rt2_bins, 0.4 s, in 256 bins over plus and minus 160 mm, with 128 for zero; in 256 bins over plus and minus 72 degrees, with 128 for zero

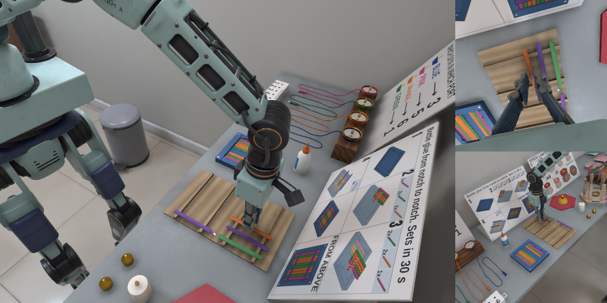R 605 200 46, -1 -1 -100, 12 -99 1, 14. Base. Camera 762 -125 606, -42 58 -69, 79 61 3

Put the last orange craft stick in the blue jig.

0 129 127 128 128 128 128 230 128 128 128
